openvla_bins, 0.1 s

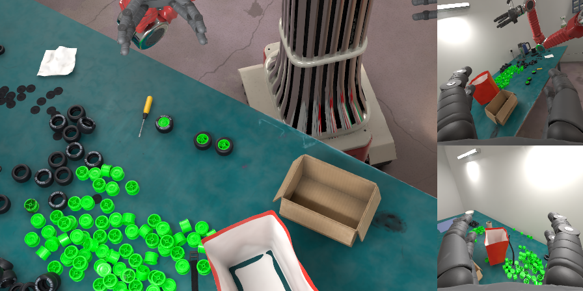R -104 -199 1181, 14 90 -42, -99 14 -3, 126, tips 18 -74 147, 18 74 147, -18 74 147, -18 -74 147. L 451 -258 1350, -97 26 2, -14 -59 80, 126, tips 18 74 147, 18 -74 147, -18 -74 147, -18 74 147. Camera 2241, -7 -48 -88

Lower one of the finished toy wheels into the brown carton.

128 128 128 128 128 128 255 128 128 128 128 128 128 128 128 128 128 128 128 128 128 128 128 128 128 255 128 128 128 128 128 128 128 128 128 128 128 128
